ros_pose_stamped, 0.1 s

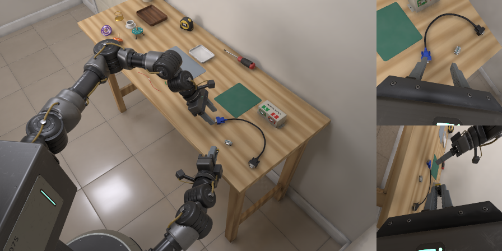R 563 362 133, 12 96 -26, -22 28 93, 12. L 540 563 85, 56 -4 -83, -5 -100 2, 58. Camera 606 -215 1049, -13 59 -79, 99 13 -6
right_pose: {position: {x: 0.5625, y: 0.3618, z: 0.1334}, orientation: {x: -0.052, y: 0.792, z: 0.597, w: 0.115}}
right_gripper: {position: 0.0118}
left_pose: {position: {x: 0.5401, y: 0.5627, z: 0.0854}, orientation: {x: 0.955, y: -0.022, z: 0.294, w: 0.015}}
left_gripper: {position: 0.0578}

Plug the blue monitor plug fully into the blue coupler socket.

right_pose: {position: {x: 0.5625, y: 0.3622, z: 0.1335}, orientation: {x: -0.053, y: 0.792, z: 0.597, w: 0.116}}
right_gripper: {position: 0.0000}
left_pose: {position: {x: 0.5366, y: 0.5793, z: 0.0764}, orientation: {x: 0.961, y: 0.061, z: 0.270, w: -0.015}}
